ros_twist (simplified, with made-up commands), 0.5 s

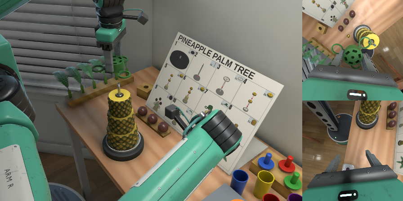R 325 -512 164, -14 51 -85, 97 26 0, 83. L 410 -188 285, 0 0 -100, -83 -55 0, 58. Camera -1 -835 727, 52 60 -61, 76 -65 0

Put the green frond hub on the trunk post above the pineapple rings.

right_twist: {linear: {x: 0.000, y: 0.000, z: 0.000}, angular: {x: 0.00, y: 0.00, z: 0.00}}
right_gripper: {position: 0.083}
left_twist: {linear: {x: -0.086, y: -0.100, z: 0.022}, angular: {x: 0.00, y: 0.00, z: -0.06}}
left_gripper: {position: 0.052}
